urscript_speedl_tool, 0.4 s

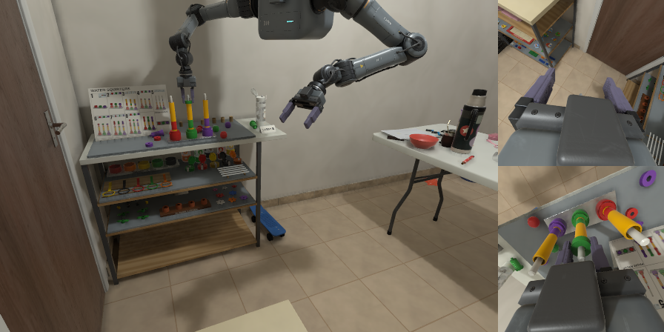R -325 279 1476, 0 100 0, -98 0 -20, 36. L 156 242 915, -57 62 -54, -69 0 72, 94. Base. Camera 1326, 0 41 91, 100 0 0

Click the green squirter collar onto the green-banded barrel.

speedl(in_tool([-0.006, -0.006, 0.032, 0.00, 0.00, 0.00]), a=5) # right
rq_move(255) # right
speedl(in_tool([0.000, 0.000, 0.000, 0.00, 0.00, 0.00]), a=5) # left
rq_move(0) # left
set_base([0.000, 0.000, 0.000])
